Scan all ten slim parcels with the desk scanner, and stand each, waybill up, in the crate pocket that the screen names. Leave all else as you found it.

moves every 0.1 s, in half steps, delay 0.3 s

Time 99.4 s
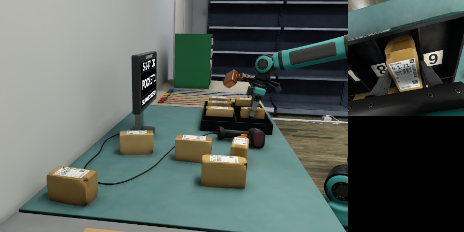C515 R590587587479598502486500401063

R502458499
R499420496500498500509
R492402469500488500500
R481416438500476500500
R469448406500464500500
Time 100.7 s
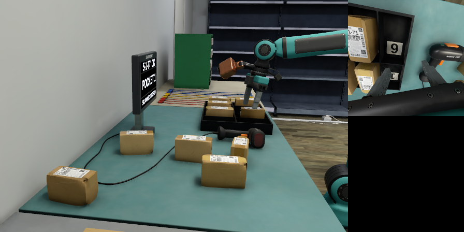C515 R580571556480598495528501404071

R458498367498450501500
R459498366498450501500
R459500366497448502500
R459500366496448501500
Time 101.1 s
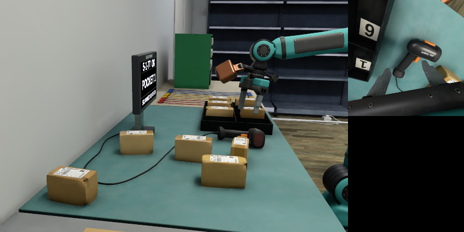C515 R573571534483598490554501416071

R459500366497450499500
R460500368497450499500
R459498369497450499500
R462500374497452499500
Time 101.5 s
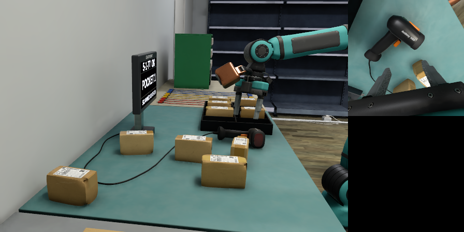C515 R566571512486598485576501435071

R464498385498456501500
R471500402498462501500
R477498422498470501500
R486500449497480499500
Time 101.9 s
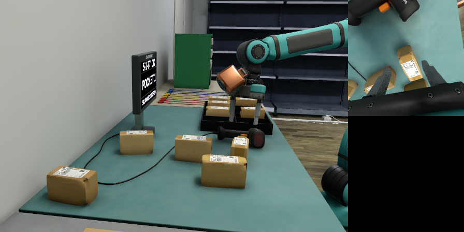C515 R559571491492598482591500458071

R495498474
hold
hold
hold
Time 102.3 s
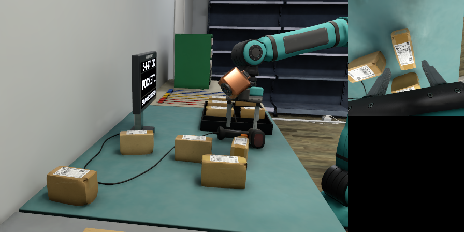C515 R555571479494598480596500474071

hold
hold
hold
R504498502
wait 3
R502524503500500500496
R503552505
